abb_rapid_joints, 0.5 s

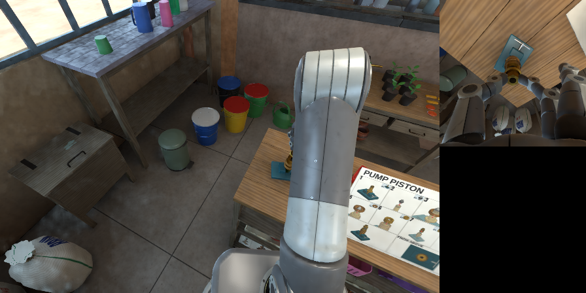R joints -4 37 -24 99 4 56 114, 608 -136 1018, 0 0 -100, -92 -38 0, 17, tips 0 -21 175, 30 99 175, 0 19 177, -30 99 175. Torso joints 859. Base. Head 4 50. Camera 17 162 1724, 64 4 -77, 7 -100 0
MoveAbsJ [-4.3,37.2,-23.9,99.1,4.3,55.8,114.4], vmax, fine, tool0;
g_MoveTo 16.9;
Set_thumb [0.0,-21.1,174.9];
Set_index [30.3,99.4,174.9];
Set_middle [0.0,19.1,176.8];
Set_ring [-30.3,99.0,175.1];
Set_torso [859.2];
Set_base [0.0,0.0,0.0];
Set_head [4.0,50.1];

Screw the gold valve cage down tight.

MoveAbsJ [-14.9,40.9,-38.5,99.6,16.0,59.3,162.2], vmax, fine, tool0;
g_MoveTo 2.1;
Set_thumb [0.0,4.2,163.0];
Set_index [30.3,99.2,175.0];
Set_middle [0.0,-18.4,157.3];
Set_ring [-30.3,98.8,175.2];
